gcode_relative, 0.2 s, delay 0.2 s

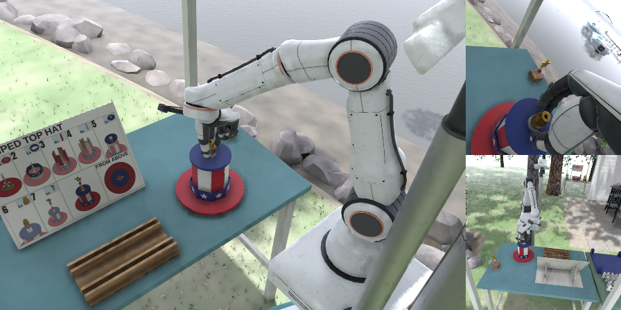R 578 44 1000, 0 0 -100, 53 -85 0, 45, tips 21 33 176, 34 99 178, 9 100 178, -14 56 92, -30 56 84. Base. Camera -168 661 1857, 53 -51 -68, -66 -75 4

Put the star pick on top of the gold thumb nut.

G91 G1 X0.3 Y0.2 Z19.2 A0.0 B0.0 C0.0 S44.9
M100 (ring) 0.1 1.0 0.8
